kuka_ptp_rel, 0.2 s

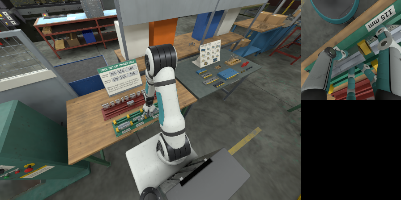R joints 12 33 130 0 17 -11, 435 -76 52, 0 0 -100, 100 -1 0, 29, tips 0 -25 146, 90 -29 145, 11 18 146, -11 18 146, -89 -29 145. Torso joints 806. Camera 8 150 877, 54 -30 -79, -49 -87 0

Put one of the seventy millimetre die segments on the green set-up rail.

PTP_REL {A1 -0.01, A2 -0.10, A3 -0.01, A4 0.00, A5 0.11, A6 0.01}
GRIP(30.2)
SET_thumb({thumb_x 0.0, thumb_y -1.9, thumb_z -0.4})
SET_middle({middle_x 1.0, middle_y 1.6, middle_z -0.2})
SET_ring({ring_x -0.8, ring_y 1.6, ring_z -0.3})
